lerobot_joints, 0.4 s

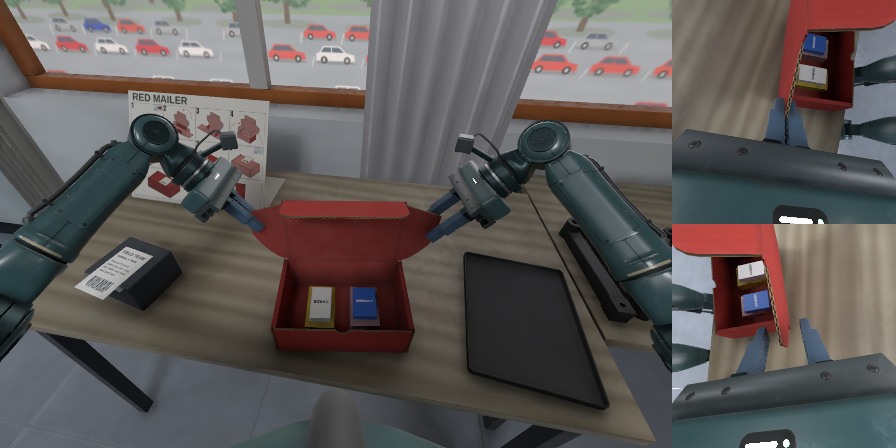R joints 50 36 -32 84 90 -94 -59, 521 -173 173, -1 65 -76, 100 2 1, 39. L joints 57 35 -41 79 93 -92 -61, 529 147 172, -6 -64 -76, -100 9 0, 2. Torso joints 319. Base. Head 0 41. Camera 114 0 534, 75 0 -66, 0 -100 0
{"right_j1.pos": 50.4, "right_j2.pos": 36.5, "right_j3.pos": -32.2, "right_j4.pos": 83.8, "right_j5.pos": 89.8, "right_j6.pos": -93.7, "right_j7.pos": -58.8, "right_grip.pos": 36, "left_j1.pos": 56.7, "left_j2.pos": 34.6, "left_j3.pos": -41.1, "left_j4.pos": 79.2, "left_j5.pos": 93.1, "left_j6.pos": -91.7, "left_j7.pos": -61.2, "left_grip.pos": 2, "t1.pos": 318.7, "forward.pos": 0.0, "left.pos": 0.0, "turn_left.pos": 0.0, "pan.pos": 0.0, "tilt.pos": 41.3}

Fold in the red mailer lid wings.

{"right_j1.pos": 50.3, "right_j2.pos": 36.5, "right_j3.pos": -32.2, "right_j4.pos": 83.8, "right_j5.pos": 89.8, "right_j6.pos": -93.7, "right_j7.pos": -58.9, "right_grip.pos": 0, "left_j1.pos": 56.7, "left_j2.pos": 34.6, "left_j3.pos": -41.1, "left_j4.pos": 79.1, "left_j5.pos": 93.2, "left_j6.pos": -91.8, "left_j7.pos": -61.2, "left_grip.pos": 0, "t1.pos": 318.7, "forward.pos": -0.1, "left.pos": 0.2, "turn_left.pos": 0.0, "pan.pos": -0.1, "tilt.pos": 41.3}
